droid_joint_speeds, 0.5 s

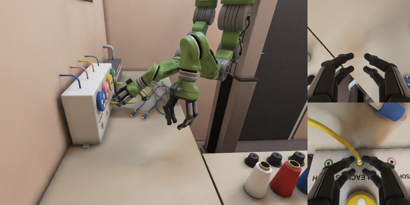R joints -51 34 14 45 -26 -73 -6, 632 224 65, 80 -2 -59, 3 100 0, 16, tips 18 -16 147, 18 16 147, -18 16 146, -18 -16 147. L joints 49 -17 78 62 128 137 -143, 381 544 137, 16 20 -97, 73 -68 -1, 24, tips 18 20 146, 18 -20 147, -18 -20 147, -18 20 146. Torso joints 736. Base. Camera 507 1030 474, -8 -88 -47, -100 8 2

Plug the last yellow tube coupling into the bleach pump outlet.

[0.01, -0.02, 0.01, 0.01, 0.02, 0.02, -0.04, 0.87, 0.000, 0.000, 0.000, 0.000, 0.000, 0.000, 0.000, 0.000, 0.000, 0.000, 0.000, 0.000, 0.00, 0.00, 0.00, 0.00, 0.00, 0.00, 0.00, 0.81, 0.000, 0.000, 0.000, 0.000, 0.000, 0.000, 0.000, 0.000, 0.000, 0.000, 0.000, 0.000, 0.000, 0.000, 0.000, 0.000]
